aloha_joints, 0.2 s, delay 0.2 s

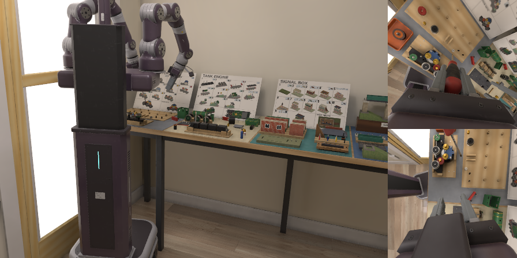R joints 22 -2 73 75 33 47 -133, 380 -221 214, 3 43 -90, 100 -8 0, 40. L joints -34 11 40 101 3 8 -134, 400 -39 241, 28 -20 -94, 22 -94 26, 30. Torso joints 828. Base. Camera -1618 -545 507, 96 8 -26, 9 -100 3
[-0.585, 0.185, 0.702, 1.765, 0.057, 0.139, -2.345, 0.32, 0.384, -0.030, 1.267, 1.309, 0.582, 0.828, -2.328, 0.42, 0.828, 0.000, 0.000, 0.000]

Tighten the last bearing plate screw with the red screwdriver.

[-0.594, 0.060, 0.871, 1.860, -0.041, -0.250, -1.947, 0.22, 0.401, 0.144, 0.863, 1.511, 0.578, 0.986, -2.480, 0.42, 0.828, 0.000, 0.000, 0.000]
